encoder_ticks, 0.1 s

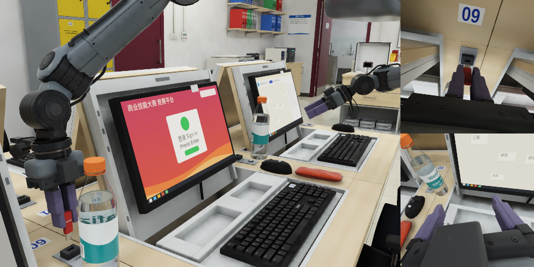R joints -42 6 14 122 -49 -17 4, 302 -176 158, 65 54 -53, 64 -77 -1, 94. L joints 47 73 -121 37 -31 41 -83, 165 798 81, -12 -4 -99, 31 -95 0, 17. Torso joints 548. Base. Camera -476 987 406, 75 -61 -24, -63 -78 1
1570,2117,2205,3438,1496,1860,2092,94,2578,2876,674,2465,1691,2509,1101,17,548,0,0,2048

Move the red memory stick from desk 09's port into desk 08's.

1570,2117,2205,3438,1497,1860,2091,94,2696,2942,652,2540,1587,2463,1022,0,548,0,0,2048
